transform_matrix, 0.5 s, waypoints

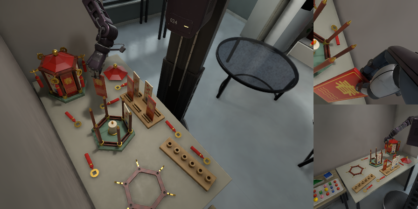R 422 -223 290, 4 -17 -98, 97 23 0, 1, tips 13 32 104, 20 45 106, 6 45 106, -8 35 47, -18 35 43. Base. Camera 841 282 910, -57 -25 -78, -54 84 12
matrix: -0.231 0.972 0.038 0.422 0.957 0.234 -0.169 -0.223 -0.173 -0.003 -0.985 0.290; gripper: 0.001; thumb: 0.013 0.032 0.104; index: 0.020 0.045 0.106; middle: 0.006 0.045 0.106; ring: -0.008 0.035 0.047; little: -0.018 0.035 0.043
base: 0.000 0.000 0.000

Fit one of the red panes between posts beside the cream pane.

matrix: -0.443 0.893 0.077 0.406 0.881 0.449 -0.150 -0.174 -0.169 0.001 -0.986 0.249; gripper: 0.000; thumb: 0.014 0.042 0.100; index: 0.018 0.039 0.103; middle: 0.005 0.039 0.103; ring: -0.008 0.035 0.048; little: -0.018 0.035 0.042
